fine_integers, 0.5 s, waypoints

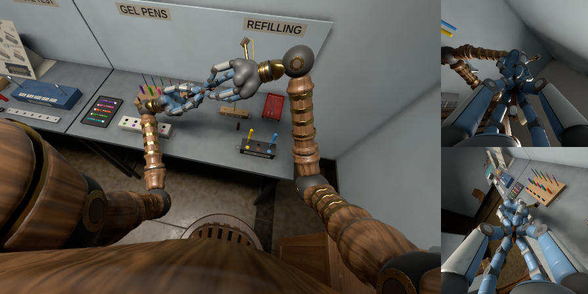R 563 150 321, -4 87 -49, -13 -49 -86, 18, tips 0 -19 179, 18 1 179, 1 19 179, -19 1 179. L 559 204 292, 2 -88 48, 99 9 13, 7, tips 0 14 178, 15 1 179, 1 -12 179, -12 -1 178. Camera 100 15 772, 47 10 -88, 22 -98 0
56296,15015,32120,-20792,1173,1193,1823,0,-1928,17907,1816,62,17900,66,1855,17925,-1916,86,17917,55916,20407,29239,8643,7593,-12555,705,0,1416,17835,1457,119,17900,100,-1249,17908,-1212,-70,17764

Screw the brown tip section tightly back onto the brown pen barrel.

56285,15005,32115,-20251,-4752,-2182,1853,0,-1929,17890,1855,103,17922,53,1883,17928,-1906,-17,17913,56006,20428,29251,6362,10418,-17499,0,100,599,17330,230,37,17200,257,-272,17417,-758,223,17482
